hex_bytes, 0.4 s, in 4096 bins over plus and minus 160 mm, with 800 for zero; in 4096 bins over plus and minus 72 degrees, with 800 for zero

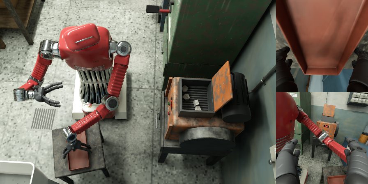R -471 1503 710, 100 7 5, 6 -16 -98, 126, tips 18 -74 147, 18 74 147, -18 74 147, -18 -74 147. L -394 1851 423, 6 95 -30, 98 0 20, 126, tips 18 90 136, 18 -90 137, -18 -90 137, -18 92 135. Camera 2332, 1 90 44, 100 -1 0

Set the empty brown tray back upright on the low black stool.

80080080080080080000080080080080080080080080080080080080072580756180080080000080084C7BD80079A7C280079A7C28008507D0
